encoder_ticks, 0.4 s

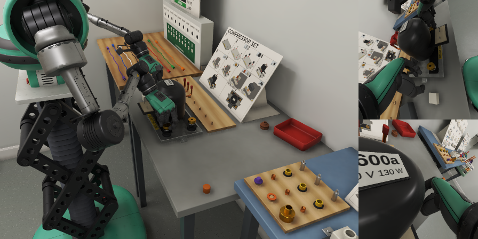R joints 14 31 -54 120 -8 -111 104, 341 -146 860, 0 1 -100, 60 -80 0, 15, tips 3 33 122, 26 58 125, 6 68 126, -9 41 57, -21 40 52. L joints 37 61 -66 120 59 -44 -6, 362 111 885, 0 0 -100, -49 87 0, 31, tips 15 -24 124, 23 -70 126, 6 -70 125, -10 -40 66, -21 -39 59. Torso joints 356. Base. Camera 51 -1032 1485, 30 78 -55, 93 -36 -1
2206,2404,1432,3411,1958,782,3231,15,3,33,122,26,58,125,6,68,126,-9,41,57,-21,40,52,2470,2738,1295,3411,2723,1548,1984,31,15,-24,124,23,-70,126,6,-70,125,-10,-40,66,-21,-39,59,356,0,0,2048

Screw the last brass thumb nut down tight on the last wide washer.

2200,2424,1431,3425,1962,794,3218,16,3,32,122,27,59,125,7,69,126,-10,41,58,-21,41,53,2470,2738,1295,3415,2718,1546,1989,31,15,-24,124,23,-70,125,6,-71,125,-10,-40,66,-21,-39,59,356,0,0,2048
